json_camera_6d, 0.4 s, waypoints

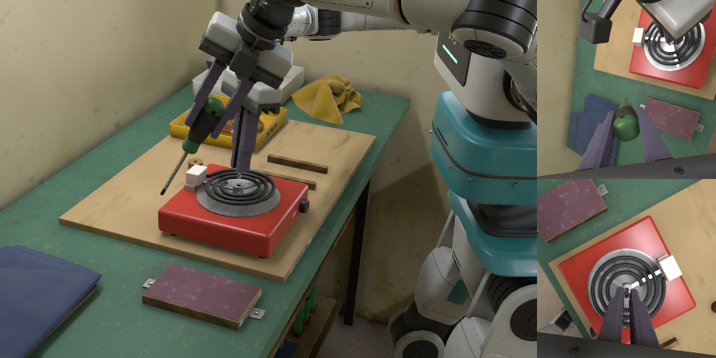R -52 -29 1293, -14 90 40, -53 -41 74, 10. L -100 -87 1090, -49 70 53, 87 43 24, 33. Base. Camera 714, 4 -89 -46
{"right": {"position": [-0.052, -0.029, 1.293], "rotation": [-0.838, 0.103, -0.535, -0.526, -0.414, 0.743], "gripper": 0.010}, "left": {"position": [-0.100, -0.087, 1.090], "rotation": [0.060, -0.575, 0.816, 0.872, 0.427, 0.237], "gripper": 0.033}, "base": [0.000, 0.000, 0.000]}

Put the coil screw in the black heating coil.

{"right": {"position": [-0.053, -0.022, 1.298], "rotation": [-0.840, 0.111, -0.531, -0.525, -0.415, 0.743], "gripper": 0.000}, "left": {"position": [-0.100, -0.088, 1.089], "rotation": [0.060, -0.575, 0.816, 0.872, 0.428, 0.237], "gripper": 0.000}, "base": [0.000, 0.000, 0.000]}
